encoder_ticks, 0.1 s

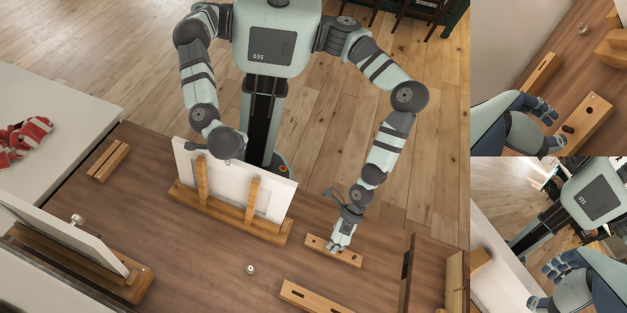R joints 117 -1 27 52 -25 -102 -122, 504 -61 338, 0 -1 -100, -98 18 0, 37, tips 12 15 104, 18 64 106, 4 64 105, -10 64 102. L joints 95 39 33 77 4 5 -59, 588 291 59, 0 0 -100, -96 26 0, 21, tips 12 -22 104, 20 -56 106, 5 -56 105, -8 -34 55. Torso joints 815. Base. Camera 982 3 1007, -58 -6 -81, -16 99 4
3381,2031,2354,2641,1760,886,662,37,12,15,104,18,64,106,4,64,105,-10,64,102,3124,2488,2421,2928,2097,2108,1375,21,12,-22,104,20,-56,106,5,-56,105,-8,-34,55,815,0,0,2048

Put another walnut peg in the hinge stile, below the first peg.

3381,2031,2354,2640,1760,885,662,37,12,14,104,18,64,105,4,64,105,-10,64,102,3114,2483,2422,2920,2092,2109,1376,17,12,-24,105,20,-51,106,5,-52,105,-8,-34,55,815,0,0,2048
